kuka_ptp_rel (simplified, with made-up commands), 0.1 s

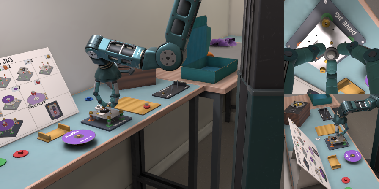R joints 14 9 93 -41 -101 -95, 401 -153 83, 0 0 -100, 30 95 0, 23, tips 0 -20 152, 17 10 152, -17 10 153. Torso joints 831. Base. Camera 177 1090 543, 8 -94 -32, -100 -7 -3

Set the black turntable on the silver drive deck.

PTP_REL {A1 0.01, A2 -0.03, A3 -0.60, A4 0.09, A5 0.48, A6 0.41}
GRIP(7.8)
